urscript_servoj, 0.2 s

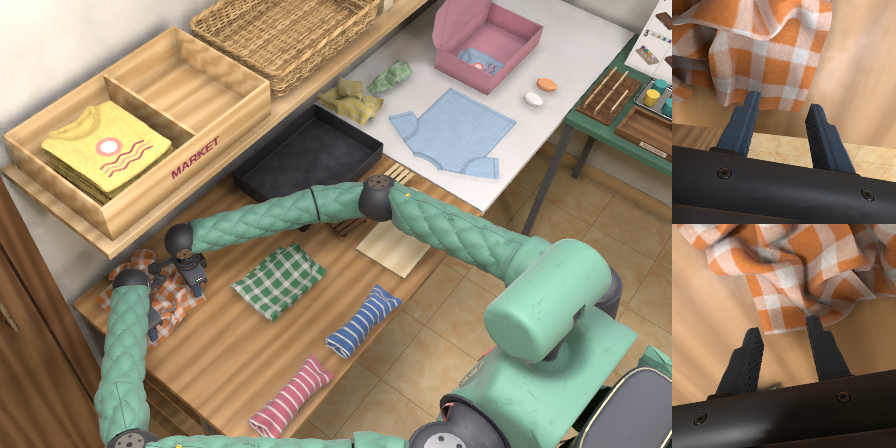R joints 78 2 -91 59 80 -83 -21, 905 180 850, -1 0 -100, 98 -20 -1, 40. L joints 88 45 -106 83 90 -73 -53, 887 348 850, 0 0 -100, -100 0 0, 42. Torso joints 694. Base. Camera -25 700 2474, 39 -46 -80, -73 -68 4
servoj([1.3691, 0.0343, -1.5838, 1.0348, 1.4043, -1.4441, -0.3598]) # right
rq_move(163) # right
servoj([1.5293, 0.7924, -1.8414, 1.4410, 1.5697, -1.2680, -0.9183]) # left
rq_move(158) # left
set_torso([0.694])
set_base([0.000, 0.000, 0.0000])

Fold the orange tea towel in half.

servoj([1.3460, 0.0326, -1.5880, 1.0212, 1.3853, -1.4219, -0.3458]) # right
servoj([1.5044, 0.7846, -1.8445, 1.4258, 1.5569, -1.2443, -0.9207]) # left
set_base([0.000, 0.000, 0.0001])
